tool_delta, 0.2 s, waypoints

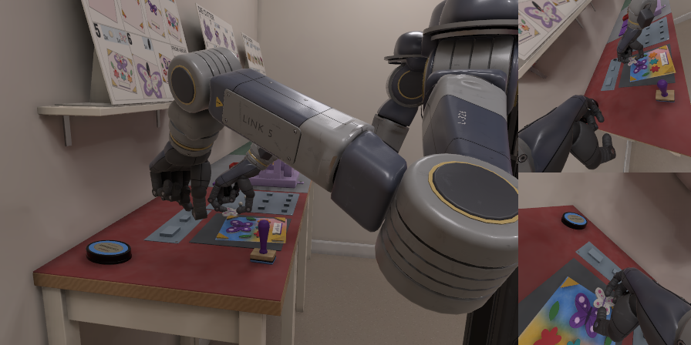R -63 291 853, -2 100 0, -99 -2 11, 12, tips 18 27 107, 18 63 108, 6 44 67, -10 41 60, -22 40 54. L -104 195 558, 0 100 0, 49 0 -87, 12, tips 18 -28 107, 17 -67 108, 6 -43 74, -10 -40 66, -22 -39 59. Base. Camera 1144, 0 22 98, 100 -1 0

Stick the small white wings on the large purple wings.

R506480509501499498488t499502498i500495498m500500497r499501499l500501498 L499500500500500500501t500500500i500500501m500500500r500500500l500500500 B500500500
